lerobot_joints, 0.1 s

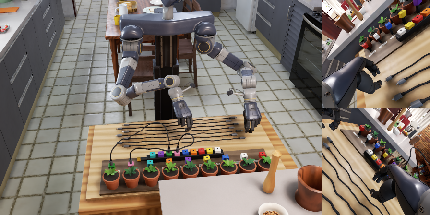R joints 13 57 -68 94 28 -83 46, 515 38 109, 3 3 -100, 94 33 4, 26, tips 15 27 124, 24 68 125, 6 67 125, -10 40 66, -21 39 60. L joints 71 58 -75 94 50 -69 14, 537 352 83, 0 0 -100, -100 1 0, 18, tips 15 -31 124, 24 -63 125, 6 -64 125, -10 -40 65, -21 -39 59. Torso joints 624. Base. Camera 1816 -194 1125, -82 7 -56, 9 100 -2
{"right_j1.pos": 13.0, "right_j2.pos": 57.1, "right_j3.pos": -67.9, "right_j4.pos": 94.4, "right_j5.pos": 28.1, "right_j6.pos": -83.1, "right_j7.pos": 45.9, "right_grip.pos": 27, "right_thumb_x.pos": 15.2, "right_thumb_y.pos": 26.8, "right_thumb_z.pos": 124.0, "right_index_x.pos": 23.5, "right_index_y.pos": 67.6, "right_index_z.pos": 125.4, "right_middle_x.pos": 6.4, "right_middle_y.pos": 67.3, "right_middle_z.pos": 124.9, "right_ring_x.pos": -9.9, "right_ring_y.pos": 40.3, "right_ring_z.pos": 66.3, "right_little_x.pos": -21.2, "right_little_y.pos": 39.2, "right_little_z.pos": 59.8, "left_j1.pos": 70.5, "left_j2.pos": 58.5, "left_j3.pos": -74.5, "left_j4.pos": 93.5, "left_j5.pos": 49.6, "left_j6.pos": -68.7, "left_j7.pos": 14.2, "left_grip.pos": 18, "left_thumb_x.pos": 15.3, "left_thumb_y.pos": -30.9, "left_thumb_z.pos": 123.8, "left_index_x.pos": 23.6, "left_index_y.pos": -63.1, "left_index_z.pos": 125.0, "left_middle_x.pos": 6.4, "left_middle_y.pos": -64.0, "left_middle_z.pos": 124.8, "left_ring_x.pos": -9.8, "left_ring_y.pos": -40.1, "left_ring_z.pos": 65.2, "left_little_x.pos": -21.0, "left_little_y.pos": -39.4, "left_little_z.pos": 58.9, "t1.pos": 624.4, "forward.pos": 0.0, "left.pos": 0.0, "turn_left.pos": 0.0}

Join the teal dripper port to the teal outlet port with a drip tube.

{"right_j1.pos": 12.2, "right_j2.pos": 56.8, "right_j3.pos": -67.9, "right_j4.pos": 92.5, "right_j5.pos": 27.4, "right_j6.pos": -81.4, "right_j7.pos": 45.8, "right_grip.pos": 27, "right_thumb_x.pos": 14.8, "right_thumb_y.pos": 26.3, "right_thumb_z.pos": 124.2, "right_index_x.pos": 23.6, "right_index_y.pos": 66.7, "right_index_z.pos": 124.9, "right_middle_x.pos": 6.4, "right_middle_y.pos": 67.4, "right_middle_z.pos": 124.9, "right_ring_x.pos": -10.1, "right_ring_y.pos": 40.3, "right_ring_z.pos": 65.8, "right_little_x.pos": -21.0, "right_little_y.pos": 39.3, "right_little_z.pos": 60.0, "left_j1.pos": 70.9, "left_j2.pos": 58.3, "left_j3.pos": -74.6, "left_j4.pos": 92.9, "left_j5.pos": 49.5, "left_j6.pos": -68.4, "left_j7.pos": 13.4, "left_grip.pos": 16, "left_thumb_x.pos": 15.3, "left_thumb_y.pos": -30.9, "left_thumb_z.pos": 124.8, "left_index_x.pos": 23.6, "left_index_y.pos": -62.1, "left_index_z.pos": 125.0, "left_middle_x.pos": 6.4, "left_middle_y.pos": -63.0, "left_middle_z.pos": 124.8, "left_ring_x.pos": -9.8, "left_ring_y.pos": -40.1, "left_ring_z.pos": 66.2, "left_little_x.pos": -21.0, "left_little_y.pos": -39.4, "left_little_z.pos": 59.9, "t1.pos": 624.6, "forward.pos": 0.0, "left.pos": 0.0, "turn_left.pos": 0.0}
